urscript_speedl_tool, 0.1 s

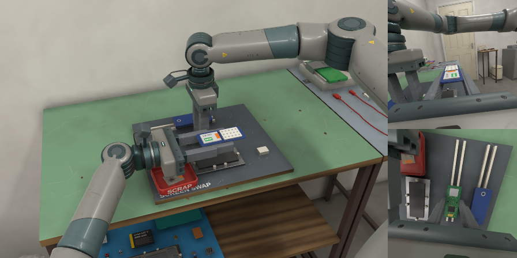R 10 639 831, 0 100 0, -29 0 96, 42. L 66 560 706, 96 0 29, 29 0 -96, 47. Base. Camera 671, -1 60 80, 100 1 0

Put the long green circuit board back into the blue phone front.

speedl(in_tool([0.002, -0.001, -0.040, 0.00, 0.00, 0.00]), a=5) # right
rq_move(179) # right
speedl(in_tool([0.000, 0.000, 0.000, 0.00, 0.00, 0.00]), a=5) # left
rq_move(180) # left
set_base([0.000, 0.000, 0.00])
